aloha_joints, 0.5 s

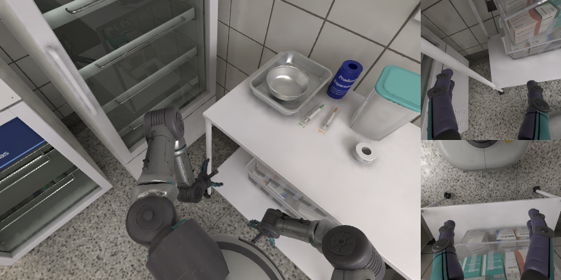R joints 84 -12 36 85 -93 -37 12, 246 17 592, 0 0 -100, 0 100 0, 83, tips 0 -50 96, 8 49 97, -8 49 97. L joints 90 49 14 128 -18 78 28, 269 269 665, 75 14 -64, -15 -91 -38, 83, tips 0 50 96, 8 -49 97, -8 -49 97. Torso joints 205. Camera 29 48 1429, 37 37 -85, 70 -71 0
[1.566, 0.852, 0.239, 2.228, -0.323, 1.360, 0.482, 1.00, 0.000, 0.050, 0.096, 0.008, -0.049, 0.097, -0.008, -0.049, 0.097, 1.461, -0.215, 0.630, 1.479, -1.629, -0.651, 0.206, 1.00, 0.000, -0.050, 0.096, 0.008, 0.049, 0.097, -0.008, 0.049, 0.097, 0.205]

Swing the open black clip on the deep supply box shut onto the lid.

[1.582, 0.858, 0.233, 2.239, -0.321, 1.357, 0.476, 1.00, 0.000, 0.050, 0.096, 0.008, -0.049, 0.097, -0.008, -0.049, 0.097, 1.475, -0.213, 0.634, 1.498, -1.631, -0.652, 0.217, 1.00, 0.000, -0.050, 0.096, 0.008, 0.049, 0.097, -0.008, 0.049, 0.097, 0.156]
